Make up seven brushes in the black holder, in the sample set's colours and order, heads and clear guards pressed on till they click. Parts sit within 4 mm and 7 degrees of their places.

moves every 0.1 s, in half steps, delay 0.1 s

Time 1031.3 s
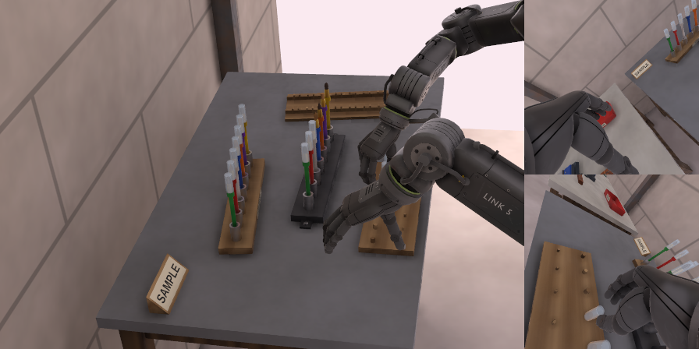C534 R538762629500600500419500441024t513521605i519558605m505557605r491534555l482533550e597718706 L520702502500600500598500478081t513510603i518411604m503410605r489410602l476412586e602691465

hold
R501520502
R501538502
R502546501
R502542501
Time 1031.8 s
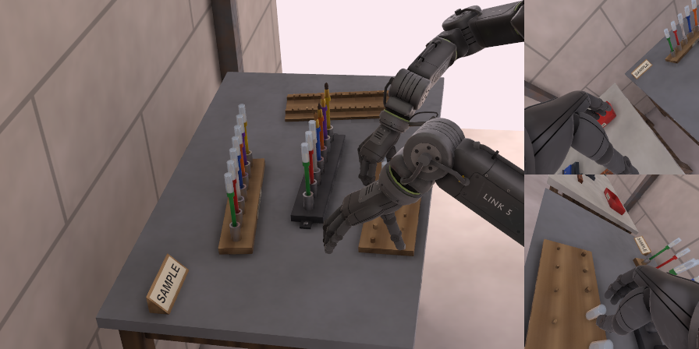C534 R538764629500600500419500441024t513521605i519558605m505557605r491534555l482533550e598720706 L520701502500600500598500478081t513510603i518411604m503410605r489410602l476412586e601691465

R502528499
hold
hold
Rt500504499i500498500m500498500
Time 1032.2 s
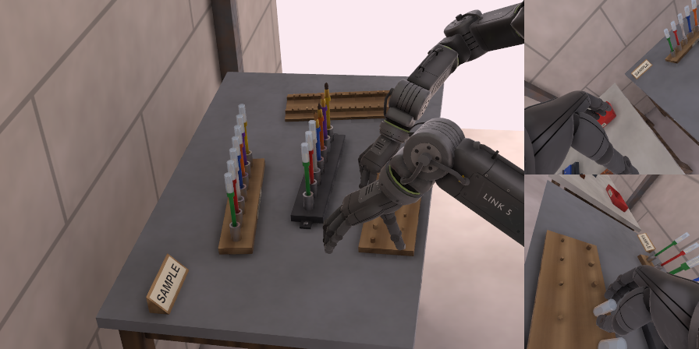C534 R538770629500600500419500441024t513521605i519558605m505557605r491534555l482533550e599722705 L520701502500600500598500478081t513510603i518411604m503410605r489410602l476412586e601691465

Rt500506499i500496500m500496500
Rt500505500m500496500
Rt500503500i500496500m500496500
Rt500503500i500496500m500496500
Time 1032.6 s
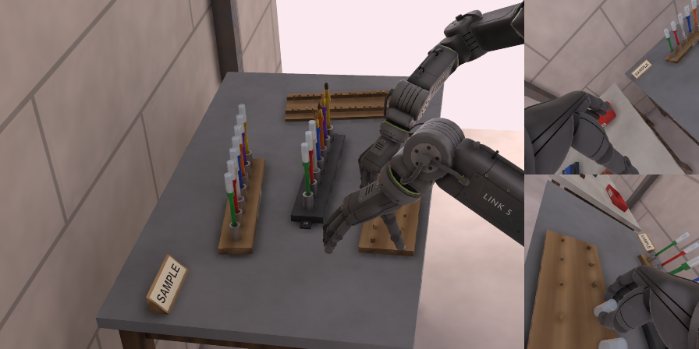C534 R538770629500600500419500441015t513526604i519554605m505554605r491534555l482533550e599722705 L520701502500600500598500478081t513510603i518411604m503410605r489410602l476412586e601691465

Rt500504500i500496500m500496500
Ri500496500m500496500
Rt500499500i500495500m500495500
Rt500504498i500498499m500499499
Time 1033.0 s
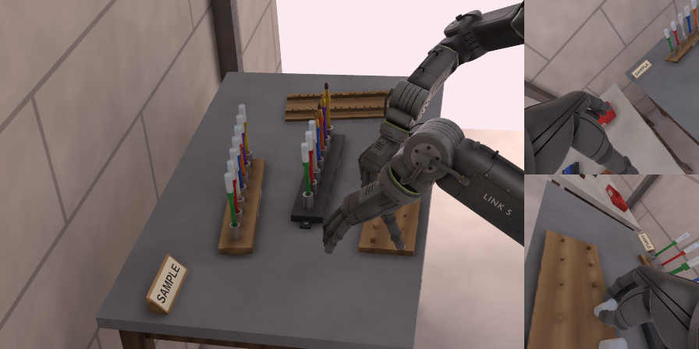C534 R538770629500600500419500441010t513528605i520551606m505550605r491534555l482533550e599722705 L520701502500600500598500478081t513510603i518411604m503410605r489410602l476412586e601691465

Rt501512496i499496498m500497498r500500498l501500499
Rt502520493i499495498m500495497l501500498
Ri499493498m500493497r500500497
R502496501t501516494i499492497m499492496l501500498
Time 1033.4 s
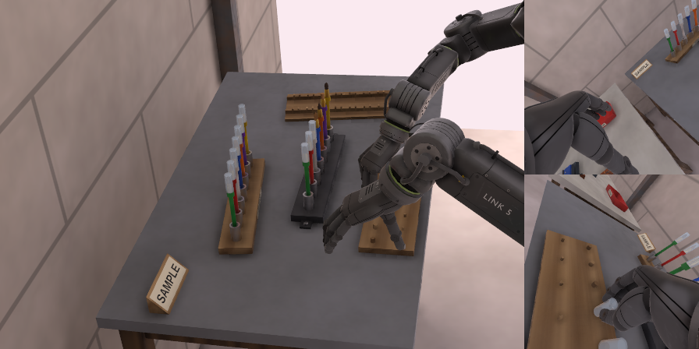C534 R538770629500600500419500441007t513530604i520551605m505550605r491534554l482533548e599722705 L520701502500600500598500478081t513510603i518411604m503410605r489410602l476412586e601691465

R502478501i498490496r500500498l500500498
R499454502r500500498
R492424508i498491497r500500498l500500498
R484402517499500502500
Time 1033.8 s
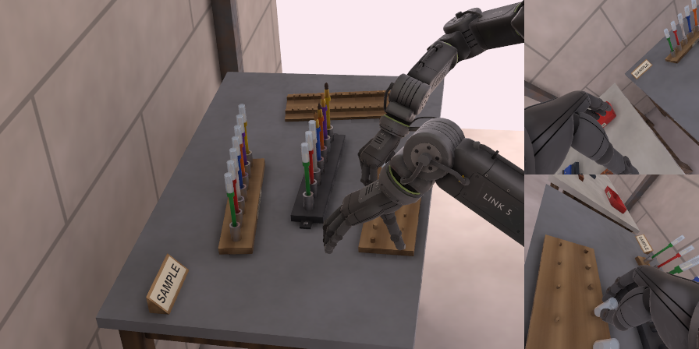C534 R538765629500600500419500441006t512530604i520550605m504549605r492534551l482533546e598721706 L520701502500600500598500478081t513510603i518411604m503410605r489410602l476412586e601691465

R473390530r500500498l500501498
R460390544
R447396556501500502500
R439404566499500504500t503515495r500501498l500501499
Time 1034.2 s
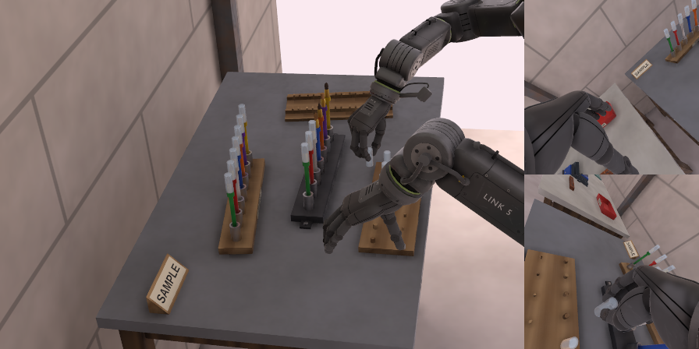C534 R533746635499600500419499441006t512531604i520550605m504549605r492534549l482534544e596712709 L520701502500600500598500478081t513510603i518411604m503410605r489410602l476412586e601691465

R430414573
R426424578499500504500e489456507
R422436581e486462504
R424452580501500504500
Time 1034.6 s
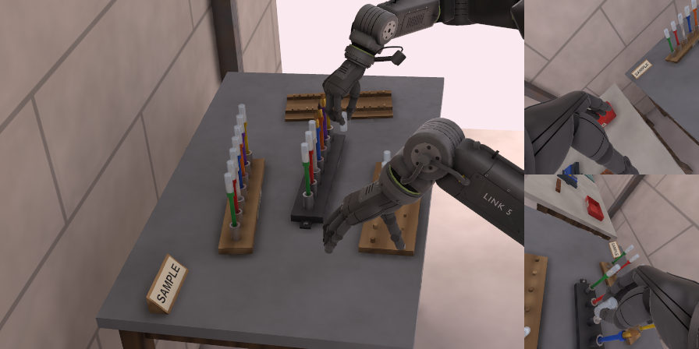C534 R520731647497600499419497441007t513531604i520551605m504549605r492535548l482535543e594704711 L520701503500600500598500478081t513510603i518411604m503410605r489410602l476412586e601691465

R432474572
R445496558
R468506535501500502500
R486506516
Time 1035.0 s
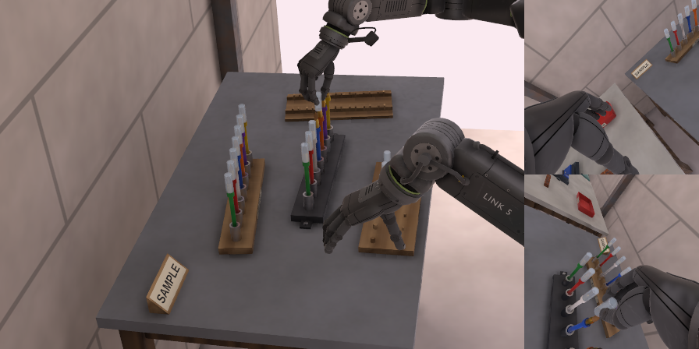C534 R509727659496600499419496441007t513531604i520551605m504549605r492535548l482535543e591700710 L520702503500600500598500478081t513510603i518411604m503410605r489410602l476412586e602691465

hold
hold
hold
R503508503495500497500t501518492i498488495m500491496r500501499
R503516505490500494500t501519492l500500499
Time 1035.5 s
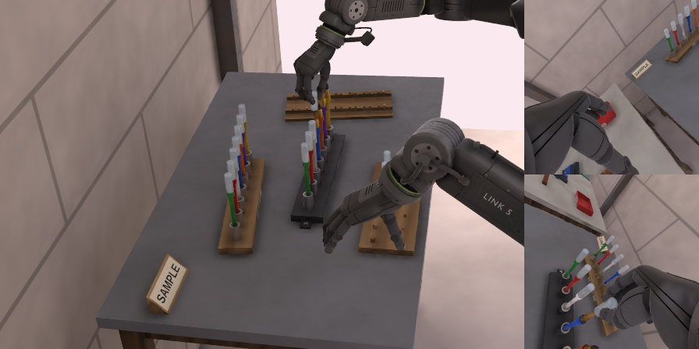C534 R508728660496600499419496441007t513531604i520551605m504549605r492535548l482535543e591701710 L520701503500600500598500478081t513510603i518411604m503410605r489410602l476412586e602691465

R505524505t502520492i498487495m500490496
R505530503r500501500
R502534501
R502538499
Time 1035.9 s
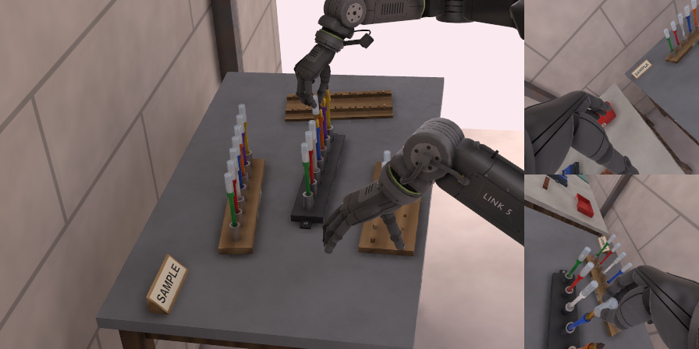C534 R508731661498600495419495441006t512531604i521549605m504549605r492536547l481535542e592702710 L520701503500600500598500478081t513510603i518411604m503410605r489410602l476412586e602691465

R502538499
R502536499
R502532501
R501526502500500500500
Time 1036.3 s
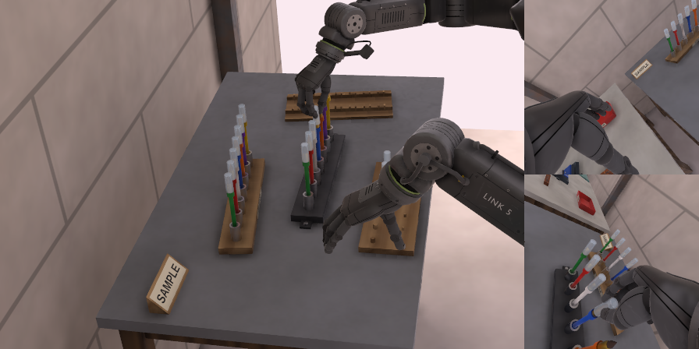C534 R508737661498600495419496441005t512531604i521549605m504549605r492536547l481535542e593705710 L520701503500600500598500478081t513510603i518411604m503410605r489410602l476412586e602691465

R502522499
R502524499
R502524501
R501520502
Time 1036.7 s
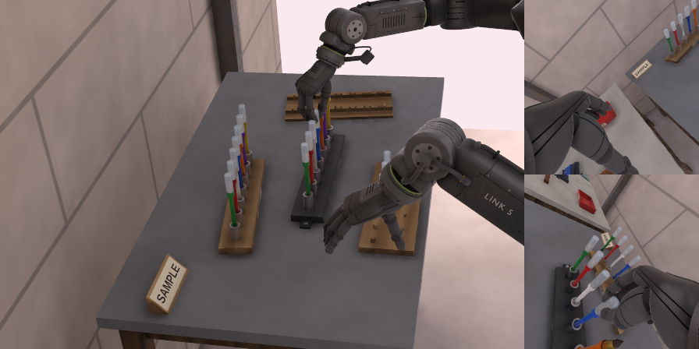C534 R508740660498600495419495441005t512531604i521549605m504549605r492536547l481535542e593706710 L520701502500600500598500478081t513510603i518411604m503410605r489410602l476412586e602691465

R501506502
R502494501t503519492i496487495
R502486501t503519491i497490496
R502482501
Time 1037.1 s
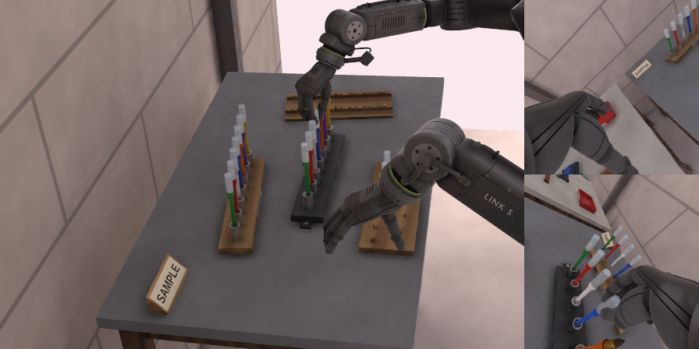C534 R508740661498600495419495441004t513532604i521549605m504549605r492536547l481535542e593706710 L520702502500600500598500478081t513510603i518411604m503410605r489410602l476412586e602691465

R502484499
hold
hold
Rt501518493i496488496m501490495
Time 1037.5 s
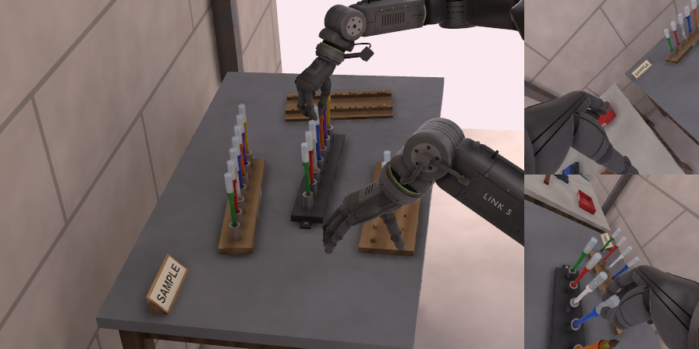C534 R508738661498600495419495441004t514533603i521551605m504549605r492536547l481535542e593705710 L520701502500600500598500478081t513510603i518411604m503410605r489410602l476412586e602691465

hold
hold
hold
Rt500516494i498488496m500492496
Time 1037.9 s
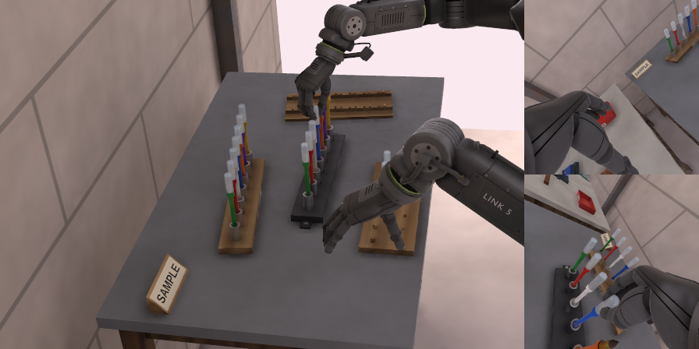C534 R508738661498600495419496441006t513532604i520552606m505549605r492536547l481535542e593705710 L520701503500600500598500478081t513510603i518411604m503410605r489410602l476412586e602691465

R502508501t500513495i499490496m500494497
R502518501
R502522501501500502500t500507498i499495499m500497499
R502516501t501500500i499501501m500499500
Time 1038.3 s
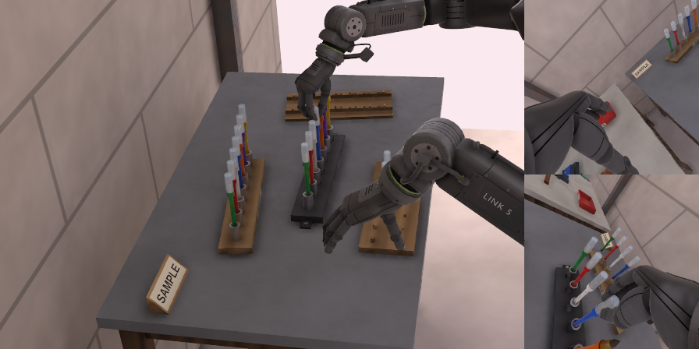C534 R508739661498600495419496441006t512531604i521550605m505549605r492536547l481535542e593706710 L520701503500600500598500478081t513510603i518411604m503410605r489410602l476412586e602691465

Rt501499500i499502500m500501500
Rt501499500i499502500m500502500
Rt501498500i499502500m500502500
Rt500498500i499503500m500503500
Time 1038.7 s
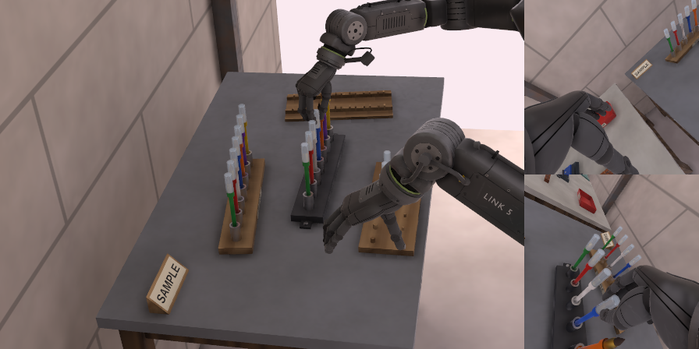C534 R508741661497600495419495441009t513529604i521553606m505550605r492536547l481535542e593706710 L520701502500600500598500478081t513510603i518411604m503410605r489410602l476412586e602691465

Rt500491500i499507500m500508500r500498502l500499503
Rt500493500i500505499m500507500r500498503
Rt500494500i500502499r500498505l501498505
Rm501501500l501499502
